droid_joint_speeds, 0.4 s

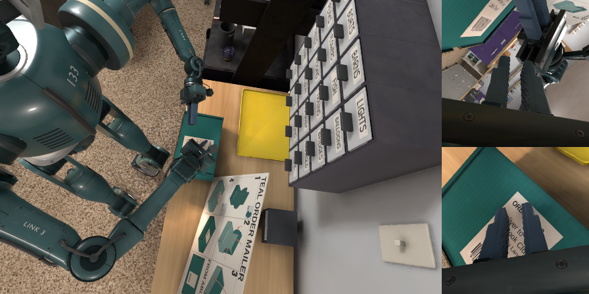R joints 75 4 -106 85 -93 24 3, 395 202 100, -1 75 -67, 96 -19 -22, 16. L joints -57 69 16 122 -21 34 2, 308 236 151, 46 -85 -24, 52 4 85, 14. Torso joints 366. Base. Camera 515 -86 917, -8 35 -93, 87 48 10

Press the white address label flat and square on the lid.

[0.03, 0.02, -0.11, 0.12, -0.21, -0.09, 0.26, 0.85, 0.10, 0.10, 0.00, 0.02, -0.27, 0.06, -0.31, 0.87, 0.002, 0.000, 0.000, 0.000]
